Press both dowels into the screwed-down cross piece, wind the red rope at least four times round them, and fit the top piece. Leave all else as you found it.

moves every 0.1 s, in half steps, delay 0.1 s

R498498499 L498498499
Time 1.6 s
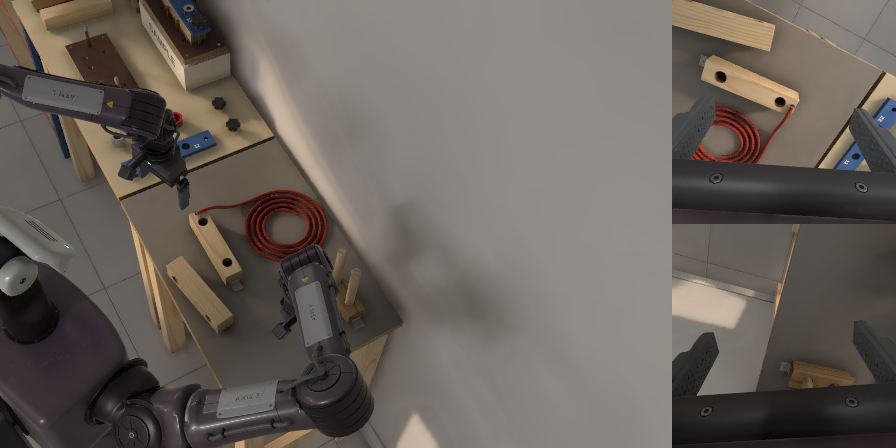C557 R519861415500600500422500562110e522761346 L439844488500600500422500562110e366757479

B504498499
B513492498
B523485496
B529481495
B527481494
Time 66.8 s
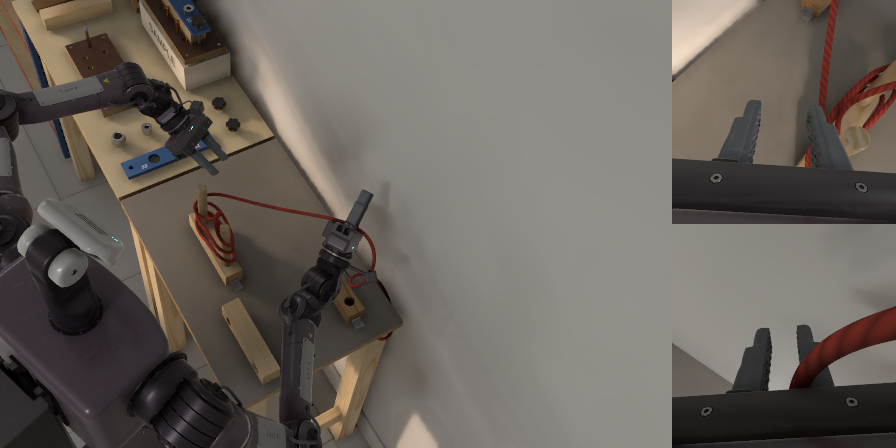C557 R549826479540442571529581551020e513858353 L470860520567568471459501409036e364796493

R550500435502504500500 L574454441500506498500
R546500435502504500500 L574464429500506498500e542488511
R546502435500504500500 L572468423
R547502437500504500500 L572470423500504498500
R547502439500504500500 L570472424500506498500
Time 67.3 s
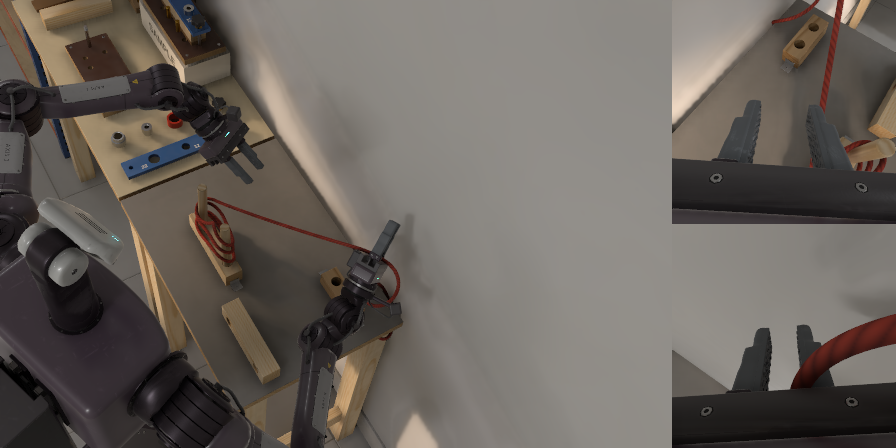C557 R562827462542442569531581550020e517855339 L490849503566567467454501411036e375793495

R545500440500504500500e514482466 L571472426500506498500
R540500445502504500500e513482470 L573474425499504496500
R535500450e507486476 L572480423499504496500
R525500465500502500500 L570494422
R513498478 L568506424500502500500
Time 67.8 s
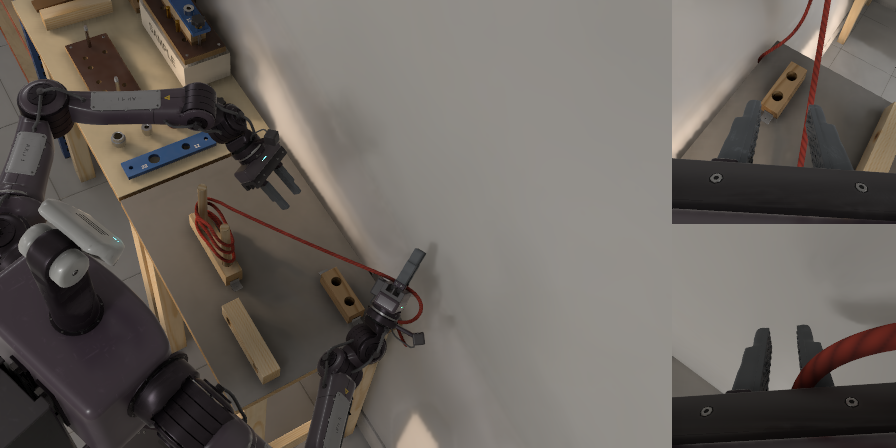C557 R574827447544441568532581549020e519851329 L511843483566566463450501414036e391793495

L568514424
L569516426
L568520424500502498500
L569522426
L566530433
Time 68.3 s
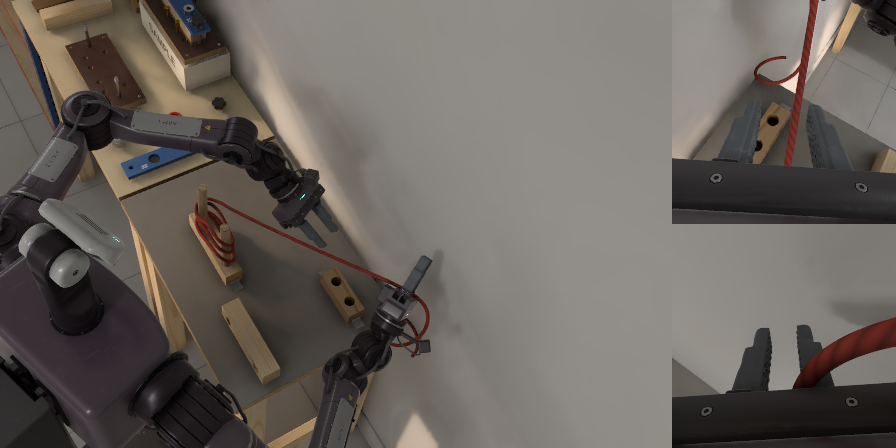C557 R575828446545441567532581549020e519850329 L532849462565566462448501414036e412796490

L562538440500500500500
L551538455
L536534471
L518520488
hold
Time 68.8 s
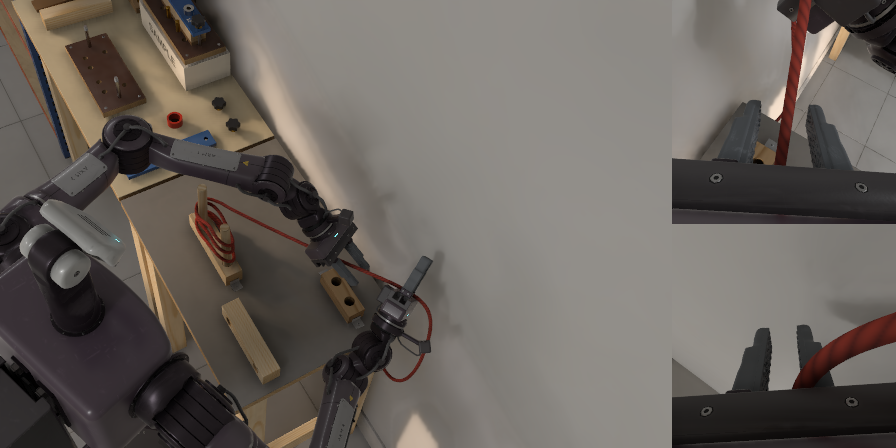C557 R575828445545441567532581549020e519850329 L547858449564566461448501415036e426801482

hold
hold
hold
hold
hold
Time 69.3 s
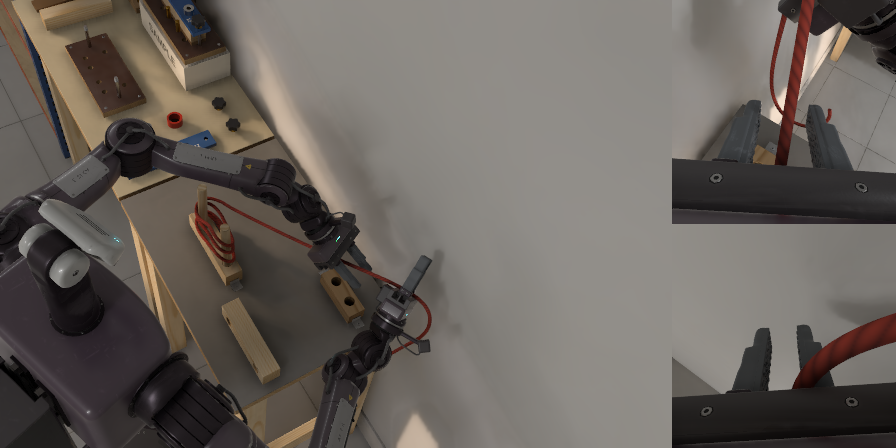C557 R575828446545441567532581549020e519850329 L547859449565566462448501414036e426801482

L496498499
hold
hold
hold
R498498499
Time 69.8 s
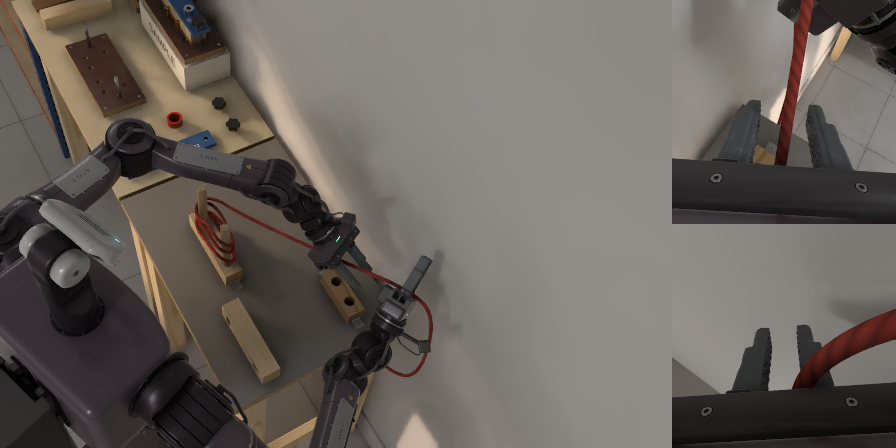C557 R575828446545441567532581549020e519850329 L547859449565566462448501414036e426801482

hold
hold
hold
hold
hold
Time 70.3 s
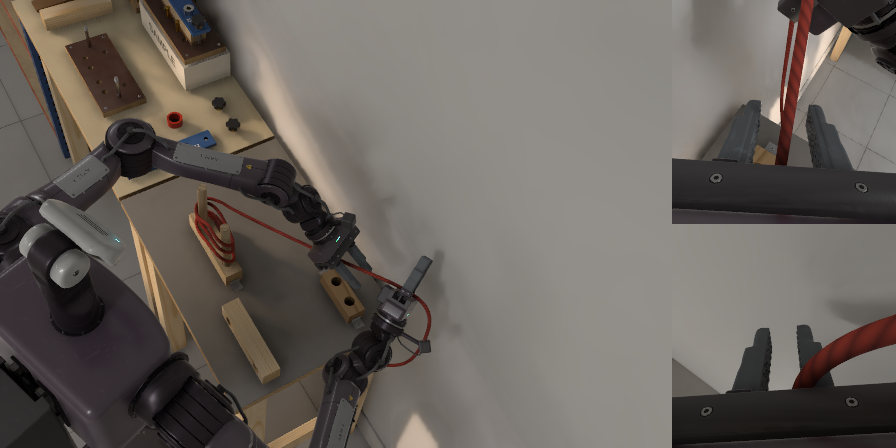C557 R575828445545441567532581549020e519850329 L547859449565566462448501414036e426801482

hold
hold
hold
hold
hold
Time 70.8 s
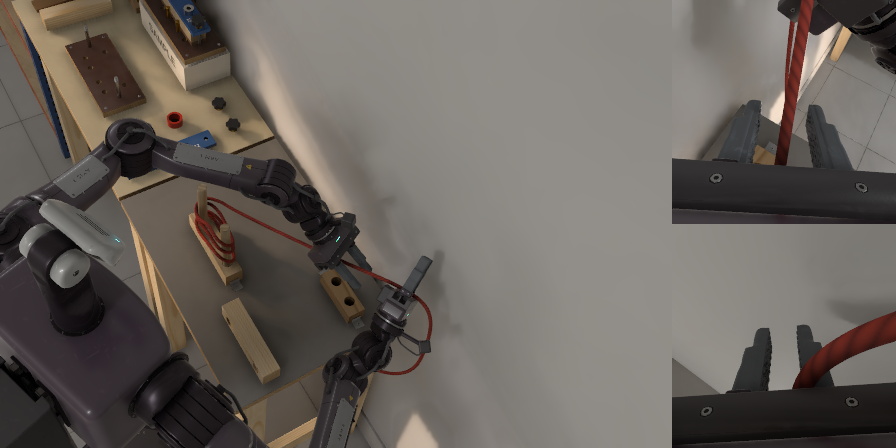C557 R575828445545441567532581549020e519850329 L547859449565566462448501414036e426801482

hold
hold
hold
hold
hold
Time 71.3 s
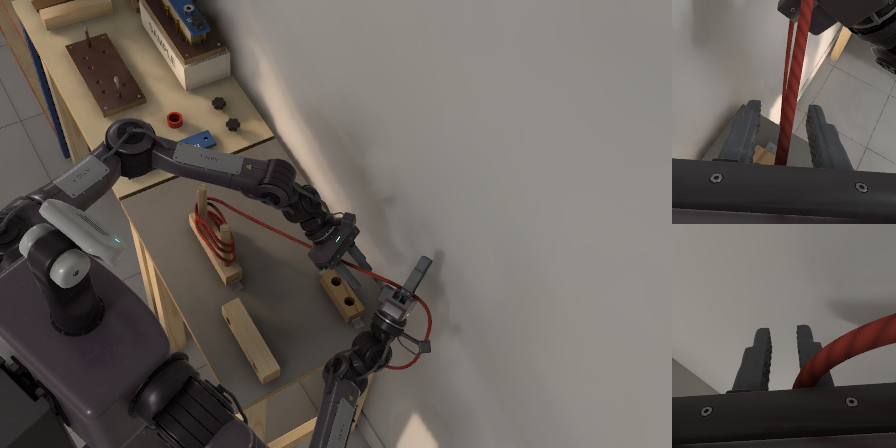C557 R575828445545441567532581549020e519850329 L547859449565566462448501414036e426801482

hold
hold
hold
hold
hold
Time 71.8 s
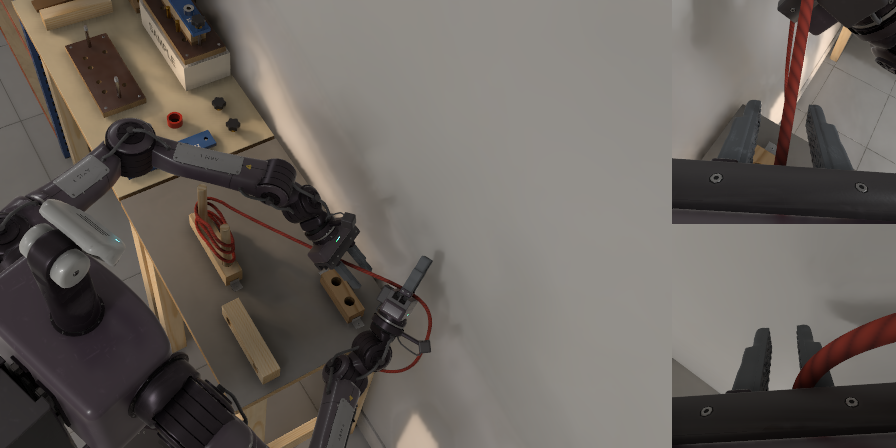C557 R575828445545441567532581549020e519850329 L547859449565566462448501414036e426801482

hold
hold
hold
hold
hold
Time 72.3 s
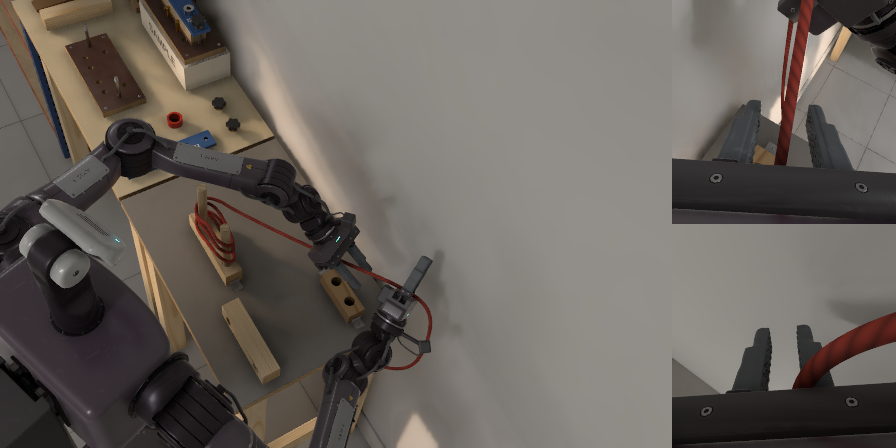C557 R575828445545441567532581549020e519850329 L547859449565566462448501414036e426801482

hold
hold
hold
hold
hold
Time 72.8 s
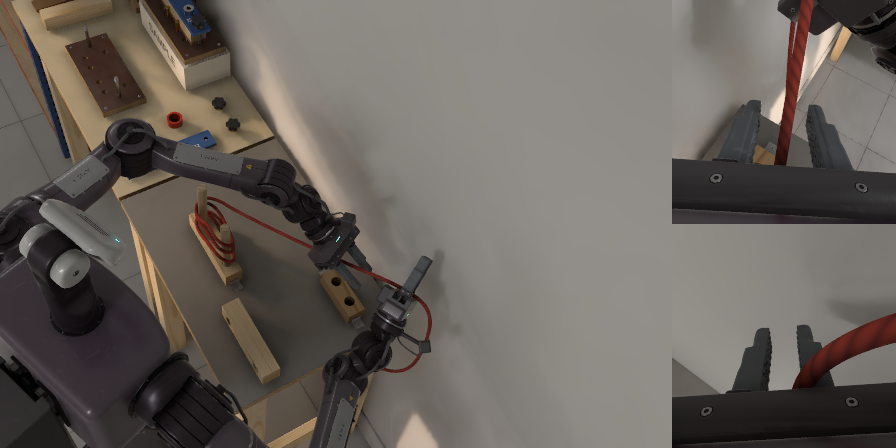C557 R575828445545441567532581549020e519850329 L547859449565566462448501414036e426801482

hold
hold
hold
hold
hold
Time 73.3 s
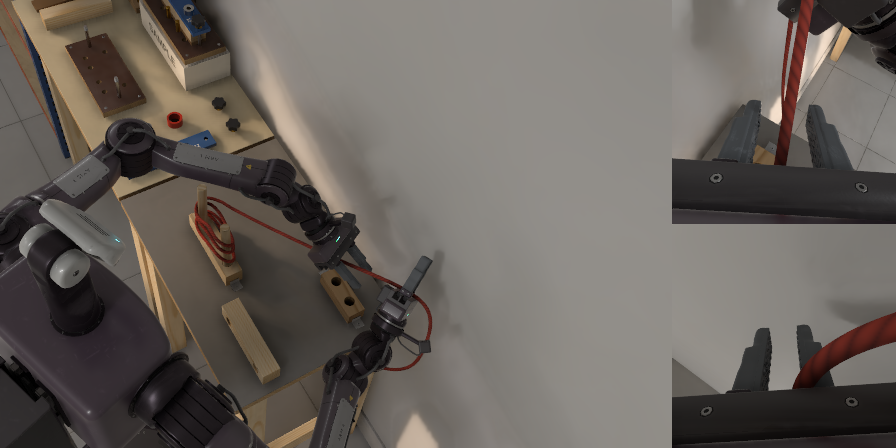C557 R575828445545441567532581549020e519850329 L547859449565566462448501414036e426801482

L496498499500500500471
hold
hold
hold
hold
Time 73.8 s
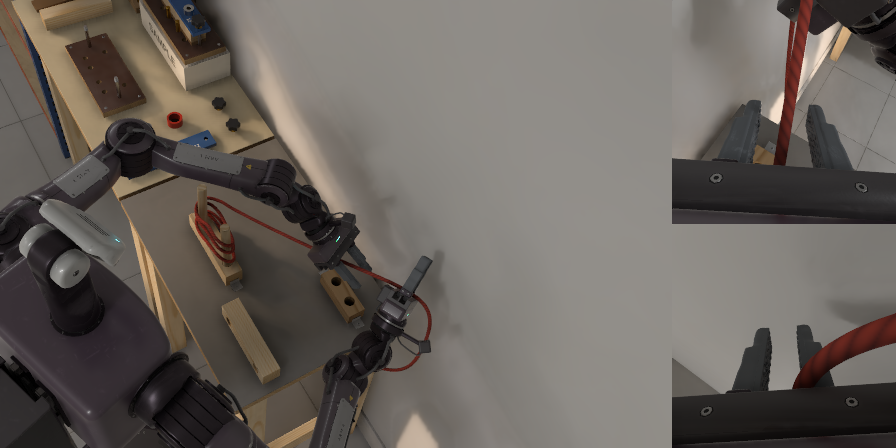C557 R575828445545441567532581549020e519850329 L547859449565566462448501415025e426801482

hold
L498498499500500500497
hold
R496498501 L492500500
R491498506 L468512497
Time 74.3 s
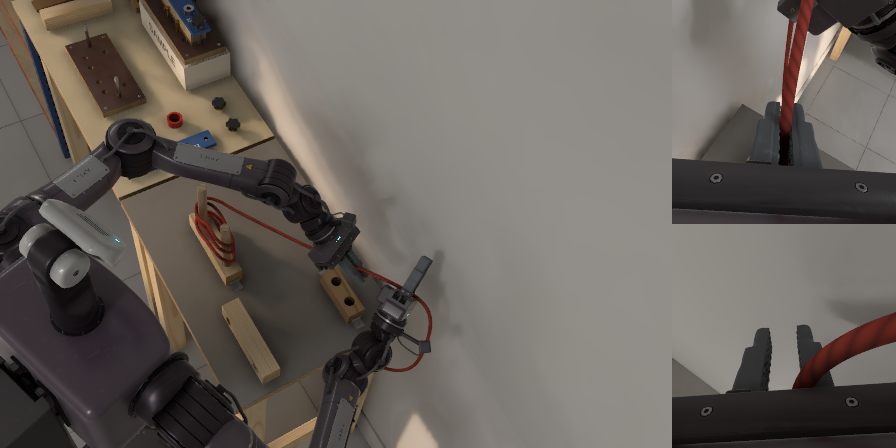C557 R575828445545441567532581549020e519850329 L547859449565566461448501415006e426801482

R485496514 L443528495502498500500
R478494520 L420542492502498501500
R477496524500498500500 L407548491500498502500
R477496524 L401552491500498502500
R479496524500498498500 L403552488500498502500
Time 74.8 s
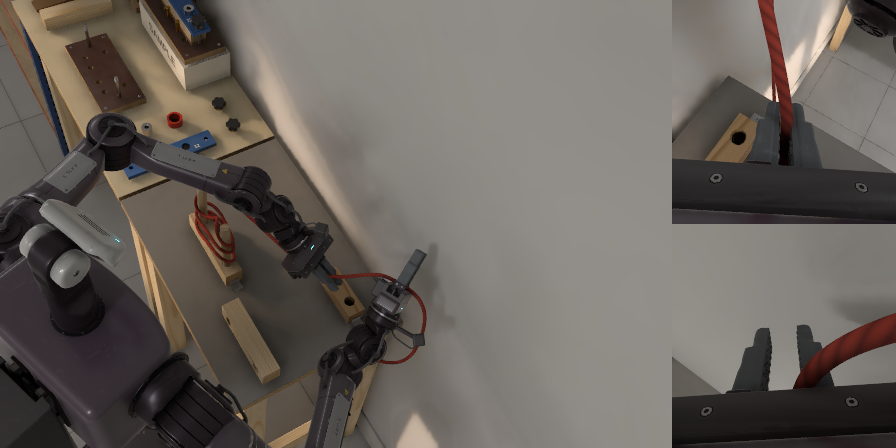C557 R571828450544441568532581549020e518852333 L528869447565567463450501414006e409807491

R477496526 L404550486500498502500
R475496526500498500500 L402550486501498504500e430512515
R474496529 L398546487
R473494533500498500500 L398540485502500501500
R470494536 L397538483502500501500
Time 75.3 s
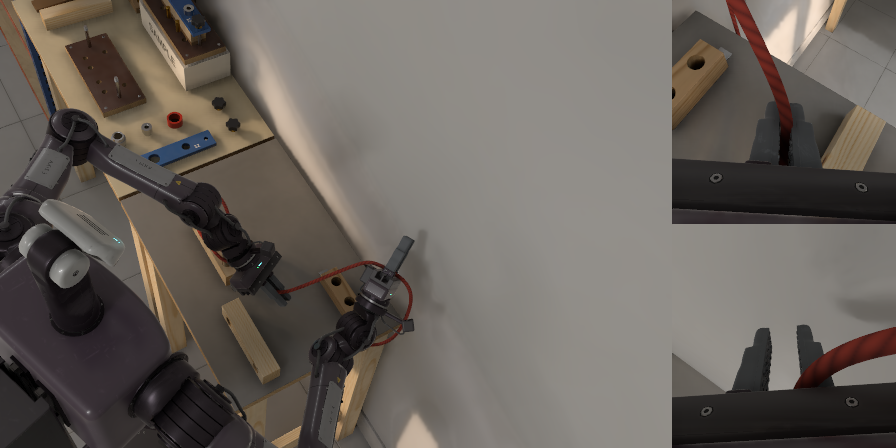C557 R565827458543441568531581550020e517855339 L501883443564569465451501413006e387812494

R469496534500498500500 L396536486501500504500
R470496536500496500500 L397526498
R468496538 L403510515500502502500
R469496534500498500500 L420484542
R474498529498498500500 L438460568502500501500
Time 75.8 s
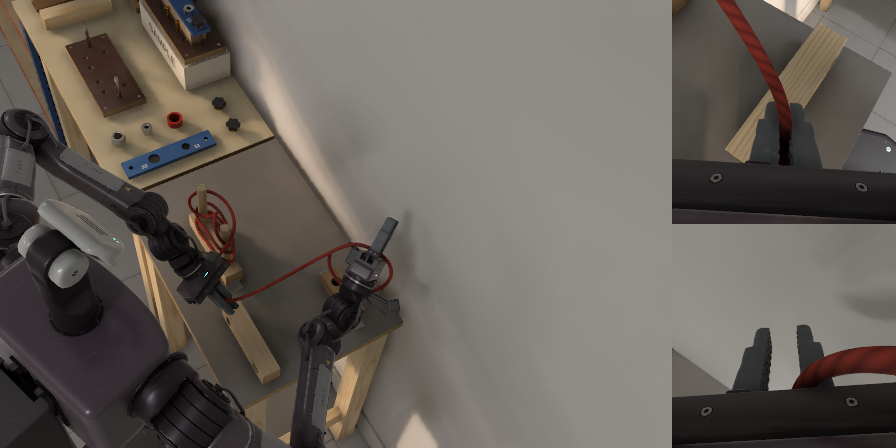C557 R557826469541441569530581551020e515857347 L473889444562571466451501413006e362809491

R478498528 L449448578
R477498526500498500500 L451446580500500502500
R475496526 L452448581
R473496531500498500500 L454452583500498502500
R468496537500496500500 L455460589500496502500
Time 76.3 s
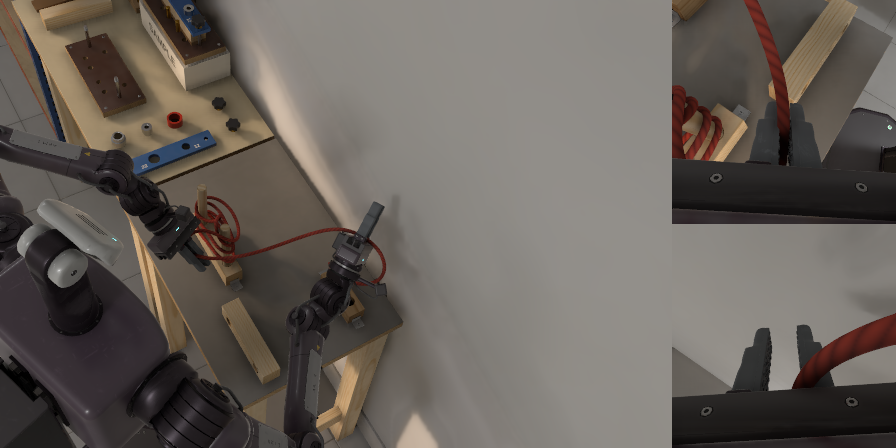C557 R550826477540441570529581551020e513859354 L459875467562572467452501413006e343800483

R465496541 L456470593500494502500
R463496544500498500500 L457476597500492500500
R462496546500496500500 L459478596500492500500
R460496549 L464486599500490500500
R459494551500498500500 L467496602500488500500e506492509
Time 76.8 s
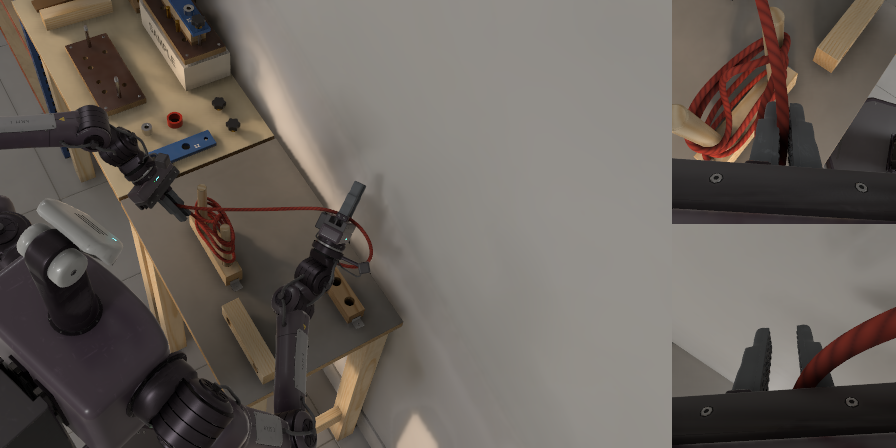C557 R540825490538441571528581552020e508860366 L447867493563572471457501410006e337798479

R455494554500496500500 L474514605502486501500
R453496554500496500500 L480532606504484501500
R458496547500496500500 L491562582502488500500
R466496539 L506586558501492496500
R474496531 L513598544501492496500
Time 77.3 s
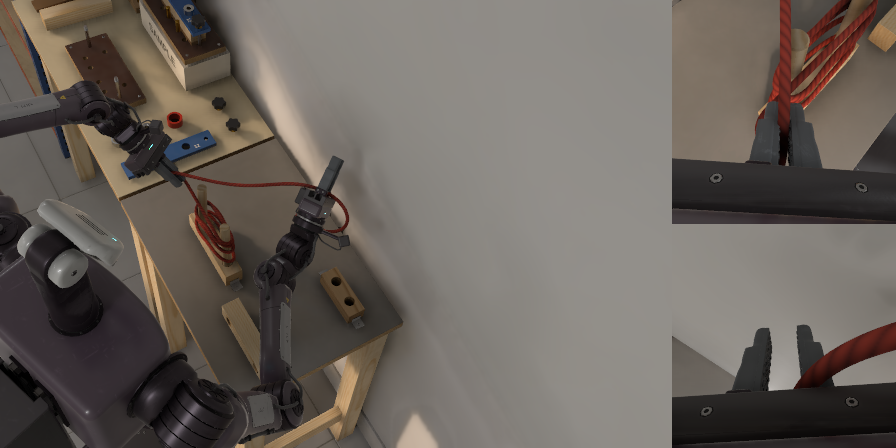C557 R528824505536441572526581553020e501858379 L444877517567570475465500406006e345801485

R476498528498498500500 L510598543502490500500
R479500525 L504588544504490501500
R485500522500498500500 L499572546506490501510
R490502517 L490554545
hold
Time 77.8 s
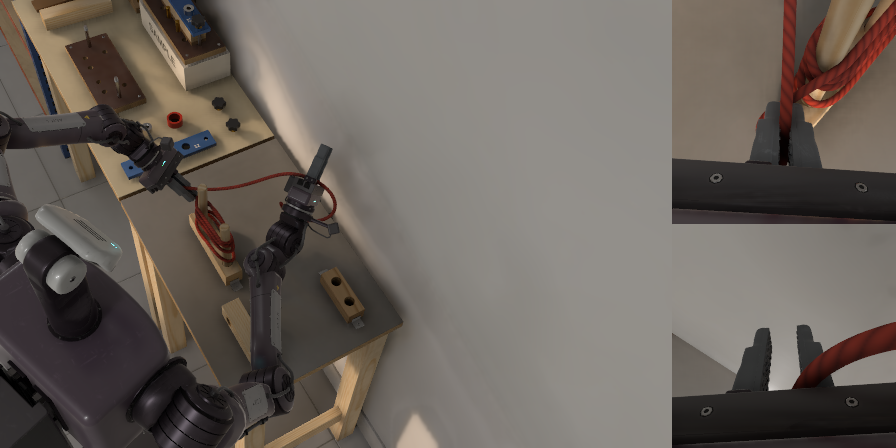C557 R523823509535441572525581554020e497856385 L449895519571565472464499407006e356808489

hold
R501502504 L497510521505492505510
R515498478500502500500 L491480525
R529498458e527506467 L496446519505496505513
R542500443500504500500e534506455 L508420515505500505500
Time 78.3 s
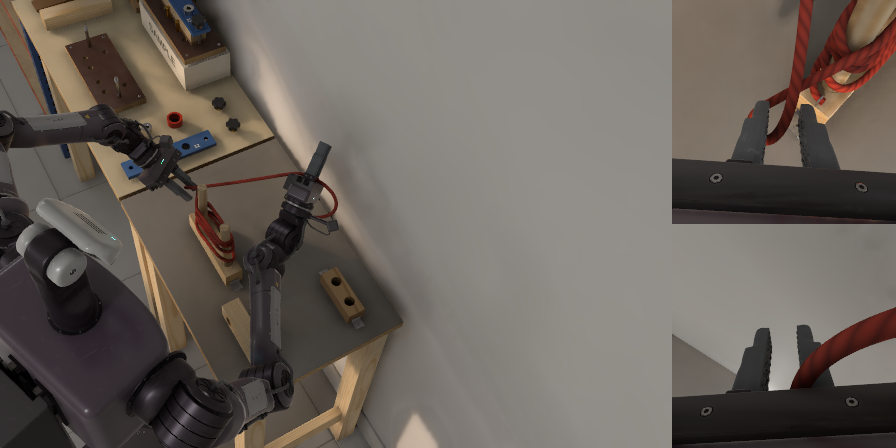C557 R525824509536441573526581553020e500858381 L447895525571566475467500405031e354806489

R553502436500506500500 L522406515505502503500
R551502438 L546406503504504501500e516464508
R548504441500504500500 L564412491502506501500
R546504442 L574416484502506501500
R546502442502504500500 L579422477502508501500
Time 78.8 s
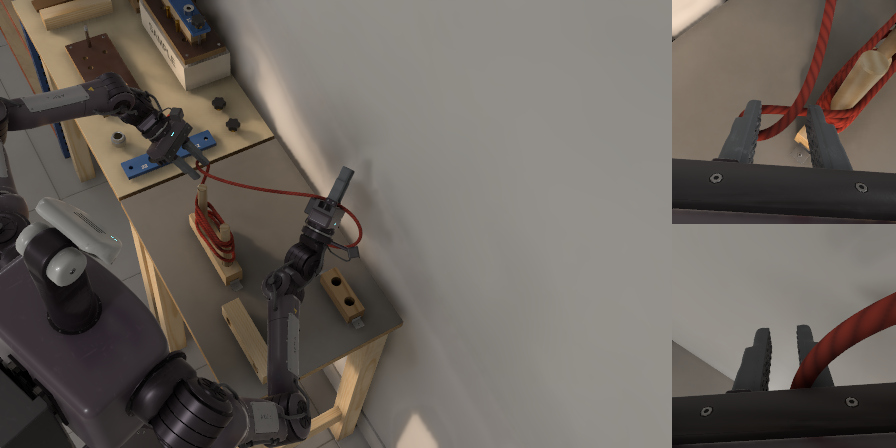C557 R538825493539442572528581551020e508859366 L458871525568568472462500407036e359798491

R545500440502506500500 L580426464502508500500
R543502440 L580434454502508500500
R542500443500504500500 L576448439500506500500
R541500447500504500500 L577458428500506498500
R539500449502504500500 L574468423500506498500
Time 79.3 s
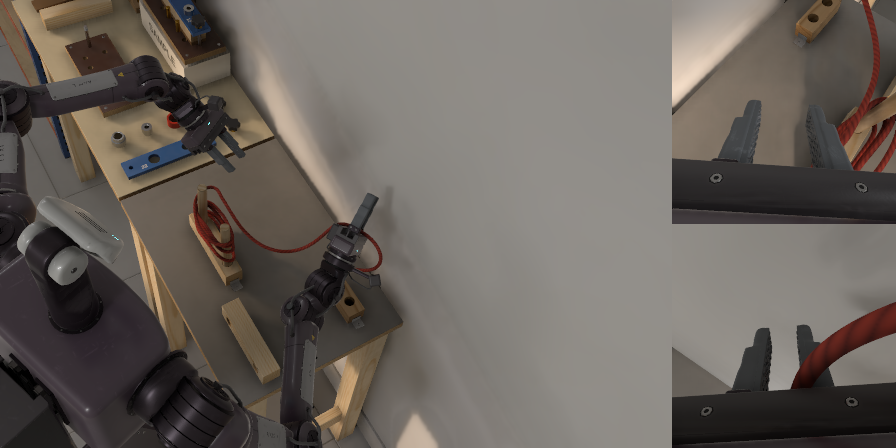C557 R551826478541442570530581550020e513858353 L480854514566568468456501410036e370794494

R539504449500504500500 L574472423500504498500
R539502449500504500500 L574472423500504498500e552494504
R537502450500504500500 L574470421500506498500e557490505
R536500452 L574472421499506496500e558492503
R532502455502502500500 L574478421e564498499
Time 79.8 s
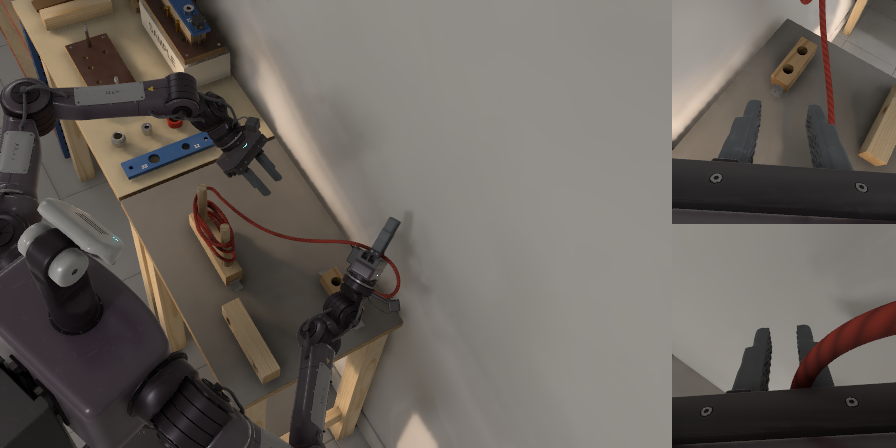C557 R562827465544442568531581549020e516856342 L501845493565567464451501413036e383792495

R525500467 L575494425500504498500
R516500480500502500500 L575510427
R506500490 L574526429500502500500
L572532431
L569540434
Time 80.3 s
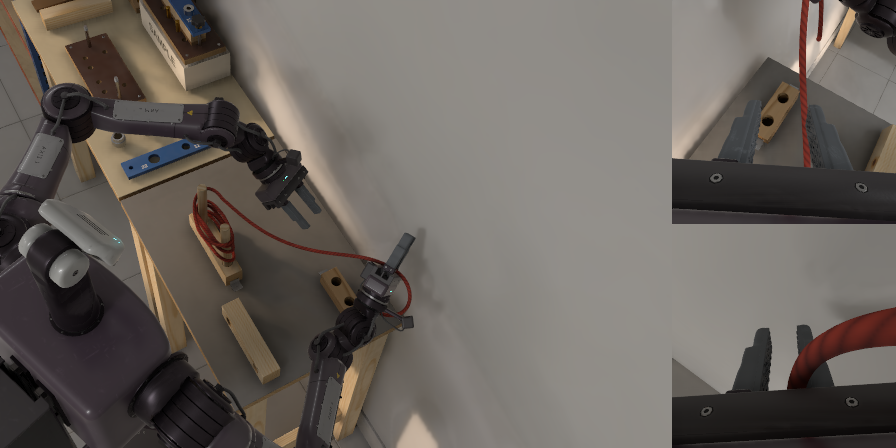C557 R567828458545441568532581549020e517855339 L523848473565566462449501414036e403795493

L564546441500502498500
L553544456
L538538470
R496498499 L517520486
L501504498
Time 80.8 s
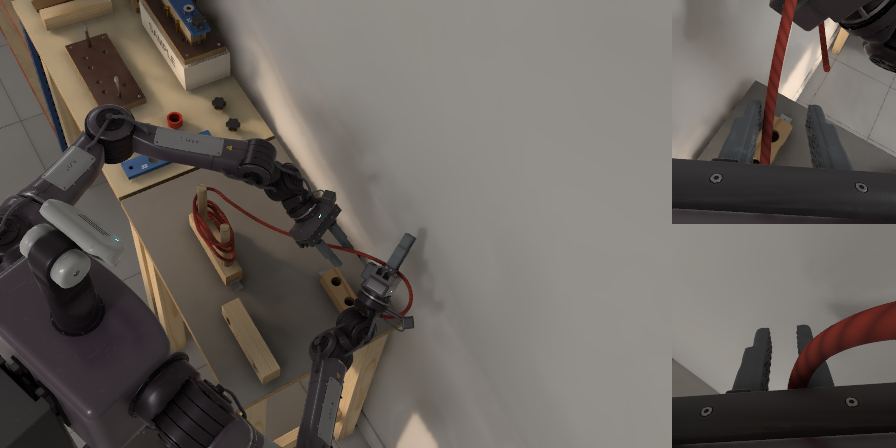C557 R567828458545441567532581549020e517855339 L538860460564566461447501415036e418801487

hold
hold
hold
L498498499
hold
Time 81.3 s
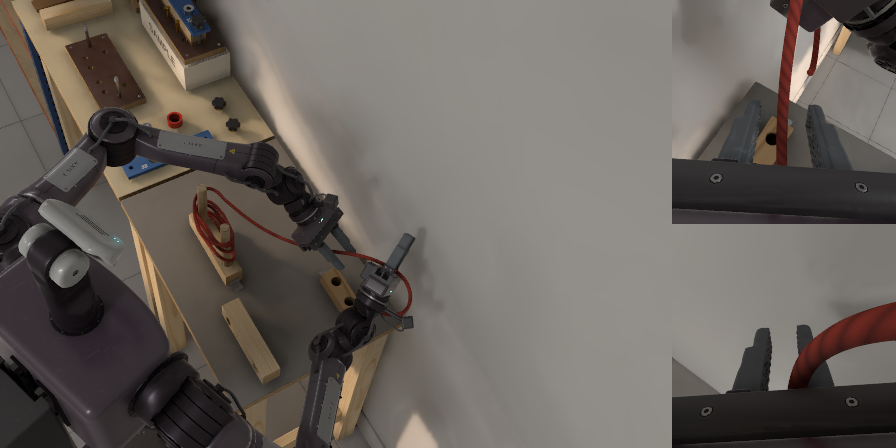C557 R567828458545441567532581549020e517855339 L538860460565566461448501415036e418801488

hold
hold
hold
hold
hold
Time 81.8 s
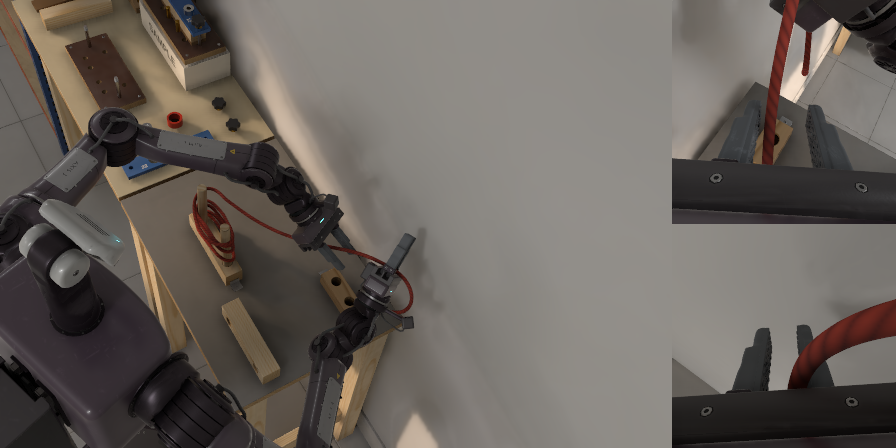C557 R567828458545441567532581549020e517855339 L538860460565566461448501415036e418801488

hold
hold
hold
hold
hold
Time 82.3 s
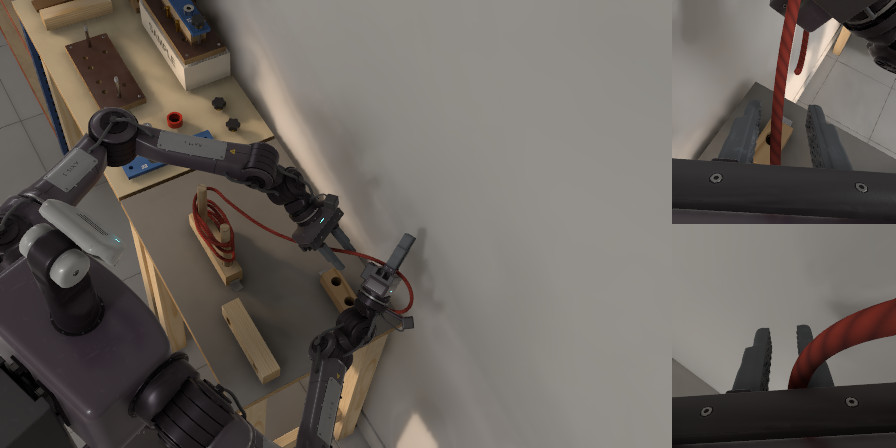C557 R567828458545441567532581549020e517855339 L538860460565566461448501415036e418801488

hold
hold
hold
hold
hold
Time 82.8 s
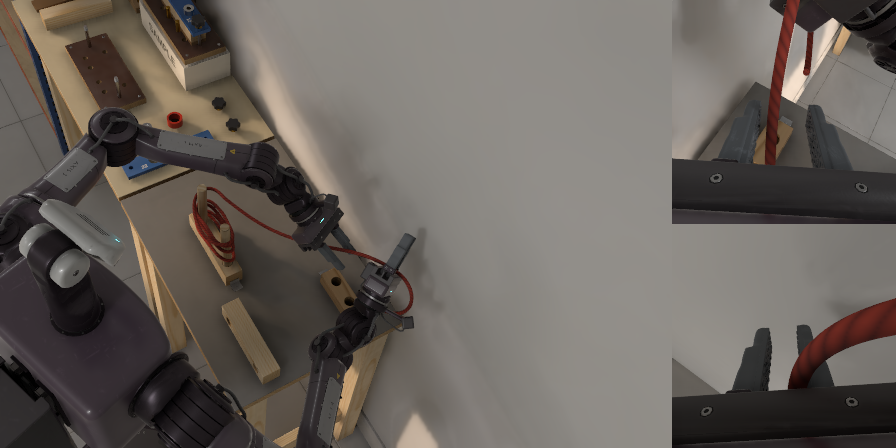C557 R567828458545441567532581549020e517855339 L538860460565566461448501415036e418801488

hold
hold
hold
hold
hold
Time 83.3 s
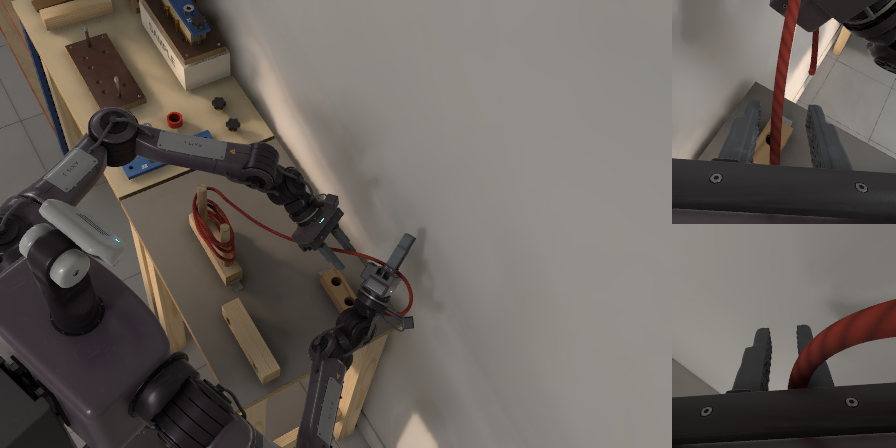C557 R567828458545441567532581549020e517855339 L538860460565566461448501415036e418801488

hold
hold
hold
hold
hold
